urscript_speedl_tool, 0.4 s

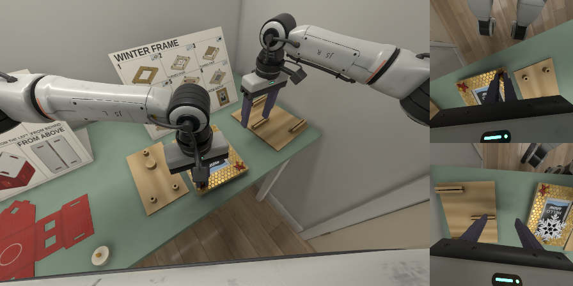R 139 391 411, 0 100 0, -88 0 -48, 80. L -37 428 198, 0 100 -1, -95 0 -33, 12. Base. Head -4 52. Camera 1284, 0 79 62, 100 0 0

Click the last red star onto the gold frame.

speedl(in_tool([0.000, 0.000, 0.000, 0.00, 0.00, 0.00]), a=5) # right
rq_move(95) # right
speedl(in_tool([-0.001, 0.001, 0.038, 0.00, 0.01, 0.00]), a=5) # left
rq_move(255) # left
set_base([0.000, 0.000, 0.000])
set_head([0.00, 0.00])
